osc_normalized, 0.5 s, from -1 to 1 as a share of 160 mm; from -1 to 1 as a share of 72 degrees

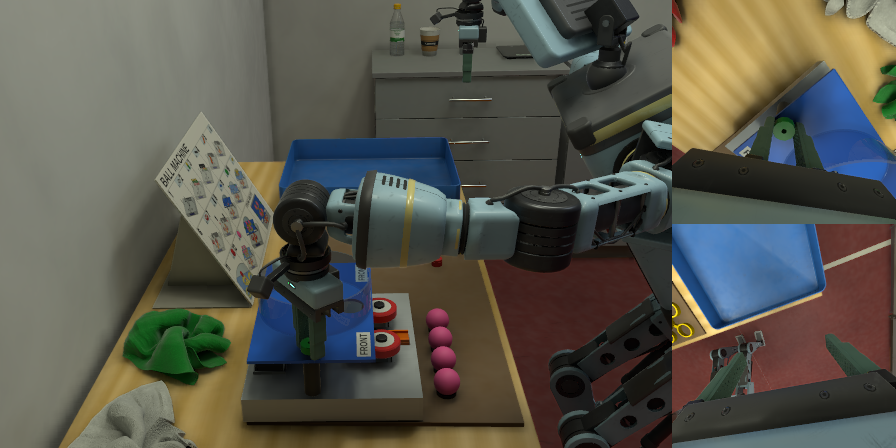R 380 -486 290, 0 0 -100, 0 -100 0, 110. L 600 536 136, 0 0 -100, 69 -73 0, 27. Base. Camera 413 1374 728, 15 -89 -42, -99 -16 -3

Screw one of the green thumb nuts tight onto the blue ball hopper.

[0.000, 0.000, 0.000, 0.000, 0.000, 0.000, -1.00, 0.002, 0.004, -0.005, -0.001, 0.000, 0.117, 0.23, 0.000, 0.000, 0.000]
